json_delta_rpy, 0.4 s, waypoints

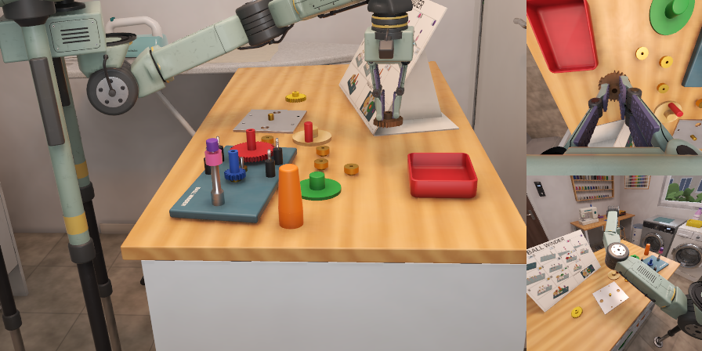R 721 -365 116, 0 0 -100, -88 48 0, 15. Base. Camera 248 -1392 473, 20 90 -40, 97 -24 -6

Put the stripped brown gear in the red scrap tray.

{"arm": {"position": {"x": 0.1, "y": -0.1, "z": -0.2}, "rotation": {"roll": 0.1, "pitch": 0.0, "yaw": 0.0}, "grip": 0.08}, "base": {"forward": 6.0, "left": -66.6, "turn_left": -0.1}}
